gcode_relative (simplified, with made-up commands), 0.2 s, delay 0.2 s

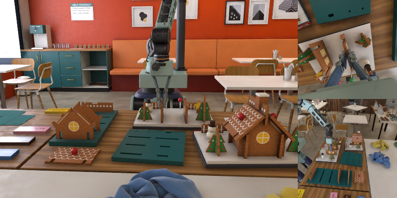R 469 26 92, 0 1 -100, -2 -100 -1, 7. Base. Camera 1571 31 382, -97 -5 -24, -5 100 -1

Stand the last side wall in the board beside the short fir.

G91 G1 X0.1 Y0.1 Z-0.9 A0.5 B-0.2 C0.0 S25.0
